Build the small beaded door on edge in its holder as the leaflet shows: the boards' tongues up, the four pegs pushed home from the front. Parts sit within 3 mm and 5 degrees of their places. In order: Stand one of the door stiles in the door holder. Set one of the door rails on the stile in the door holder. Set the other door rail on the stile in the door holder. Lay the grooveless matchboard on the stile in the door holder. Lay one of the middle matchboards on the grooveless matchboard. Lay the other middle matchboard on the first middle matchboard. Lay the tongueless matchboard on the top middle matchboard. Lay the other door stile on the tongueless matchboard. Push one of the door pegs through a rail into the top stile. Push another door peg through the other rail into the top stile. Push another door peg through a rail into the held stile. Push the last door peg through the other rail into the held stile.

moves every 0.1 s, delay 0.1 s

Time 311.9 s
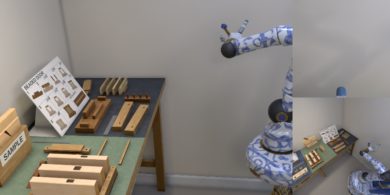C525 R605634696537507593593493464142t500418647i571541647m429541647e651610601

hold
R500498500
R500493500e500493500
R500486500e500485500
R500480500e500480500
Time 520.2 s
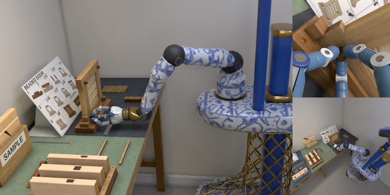C525 R420706650402509518511450586009t500488646i510506646m489507646e521629631

R494500501
R495500501
R495500502
R494500502
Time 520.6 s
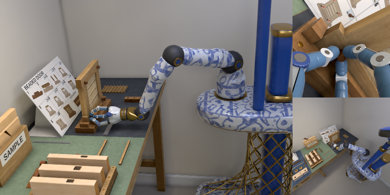C525 R418706650402509518511450586009t500488646i510505646m489507646e520630632

R500500500
Ri488494494m514494493
hold
hold
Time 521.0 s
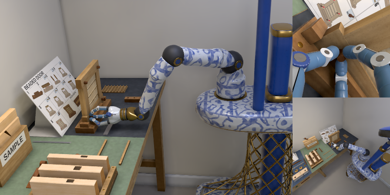C525 R418706650402509518511450586009t500488646i510505646m489507646e520630632

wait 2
R498500501
R497500502
hold
R497500501
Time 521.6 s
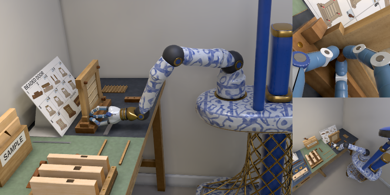C525 R418706650402509518511450586009t500488646i510505646m489507646e520630632

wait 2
R500500500
Rt499510495m513493492
R499500501
hold
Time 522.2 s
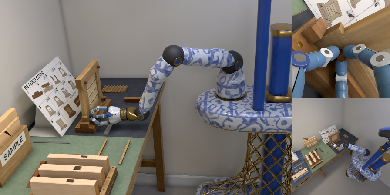C525 R418706650402509518511450586009t500488646i510505646m489507646e520630632

Rt500506497i492496496m508495495
Rt500501500i499499500m501499500
Rt500499500i501500500m499501500
Rt500499500i502501500m499501500
Rt500498499m499502500
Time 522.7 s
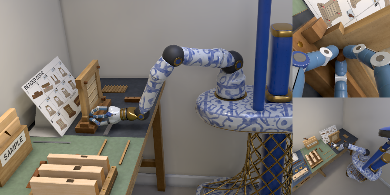C525 R418706651402509518511450586011t500486647i511506646m487507646e520630632

Rt500498499i503502500m498502500
Rt500494500i507504501m494504501
Ri507505501m493505501
Ri508505501m491506501
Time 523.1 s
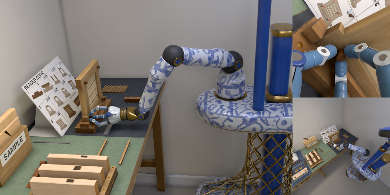C525 R418706650402509518511450586017t500482646i514507645m487507645e520630632

Ri507505501m491506502
Rm491507502
R500500502i504503502m492507503
R503500502m492507503
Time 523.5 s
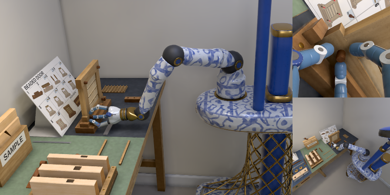C525 R418706650402509518511450586025t500479647i519511646m483508645e520630632

R510500501
R515500500i498499500m493507503
R514499498i496498499
R510500498m503498500
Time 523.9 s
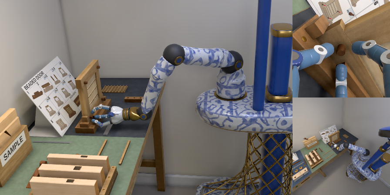C525 R422706650402509518511450586033t500479647i521513647m477514647e521629631

R504500499i498498499m506495499
Ri499499500m506495499
hold
hold
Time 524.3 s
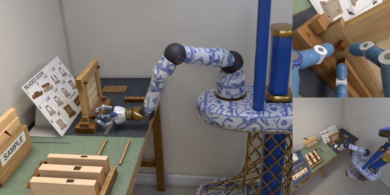C525 R424706650402509518511450586027t500479647i518511647m481511647e522628631

hold
R503496500t500498500i501501500m499501500
R506491499t500493500i506504500m494503500
R510485498t500487500i511506500m489506500
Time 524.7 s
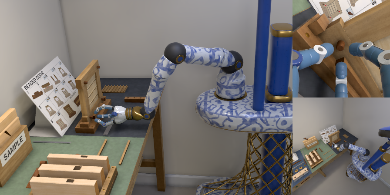C525 R425705649402509518511450586027t500478647i518511647m481511647e522627631

R512479498t500488500i511506500m489506500
R514476497t500492500
R515474497500501501500
R514475497i502501500
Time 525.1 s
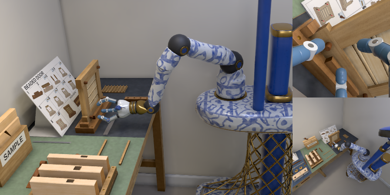C525 R431696648402509518511450586053t500465647i529517647m470517647e526618631

R513477497
R510483498
R506489500
R503494500
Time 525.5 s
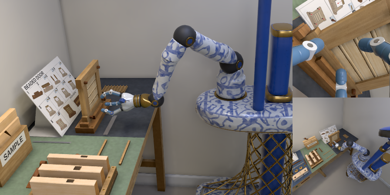C525 R436687647402509519512450586055t500465647i531518647m469517647e533608631

hold
hold
hold
hold
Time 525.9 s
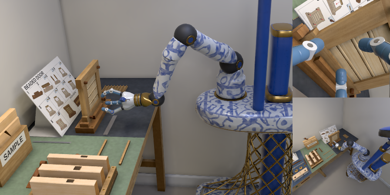C525 R437686647402509519512450586055t500465647i531518647m469517647e533608631

hold
hold
hold
hold
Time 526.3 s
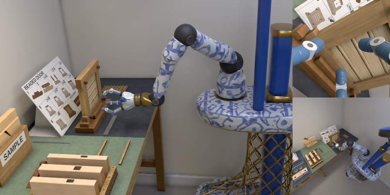C525 R437686647402509519512450586055t500465647i531518647m469517647e533608631

hold
hold
hold
hold
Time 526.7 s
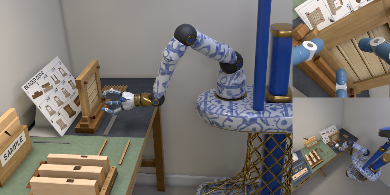C525 R437686647402509519512450586055t500465647i531518647m469517647e533608631

done
